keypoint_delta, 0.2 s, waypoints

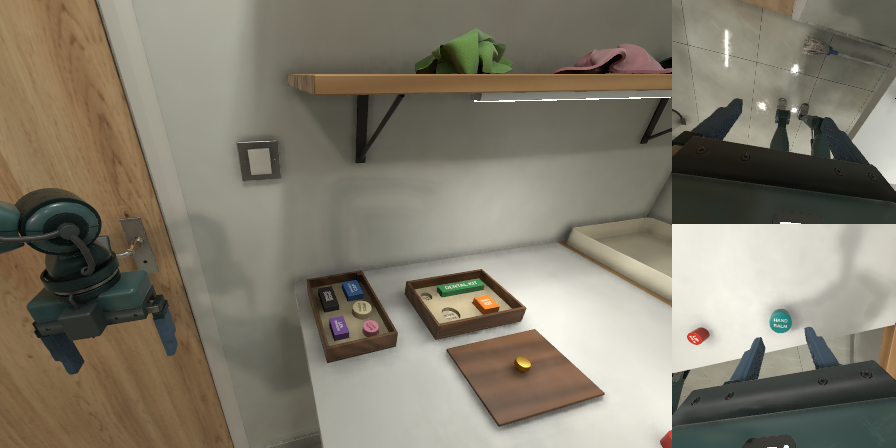R 677 425 256, 1 100 2, 97 -2 22, 57. L -299 348 275, 0 100 -1, 97 0 24, 110. Base. Camera 510, 0 46 89, 100 0 0

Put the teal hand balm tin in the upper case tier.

R498510501 L500500500 B500500500
